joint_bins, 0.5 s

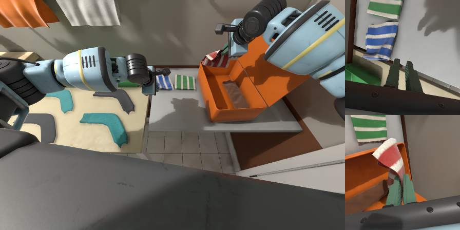R joints 113 25 -76 74 61 -69 -54, 729 -135 1022, 62 14 -77, 75 20 63, 5. L joints 109 40 -93 106 55 -69 -10, 589 161 886, 50 -7 -86, -86 -15 -48, 13. Torso joints 407. Base. Head 9 57. Camera 182 11 1299, 53 9 -84, 16 -99 0

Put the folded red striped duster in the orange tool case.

119 115 130 87 126 156 104 0 128 128 128 128 128 128 128 30 128 128 128 128 128 128
